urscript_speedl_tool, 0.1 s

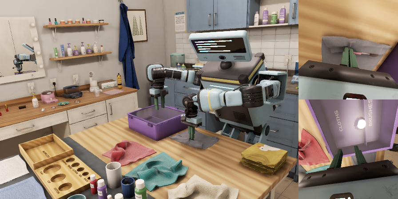R 35 439 1369, 0 100 1, 77 -1 64, 37. L 198 572 1206, 0 100 0, -64 0 77, 2. Base. Camera 619, -2 27 96, 100 7 0

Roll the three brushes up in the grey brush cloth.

speedl(in_tool([0.000, 0.000, 0.000, 0.00, 0.00, 0.00]), a=5) # right
rq_move(169) # right
speedl(in_tool([0.057, 0.007, -0.060, 0.00, 0.00, 0.00]), a=5) # left
rq_move(251) # left
set_base([0.000, 0.000, 0.00])
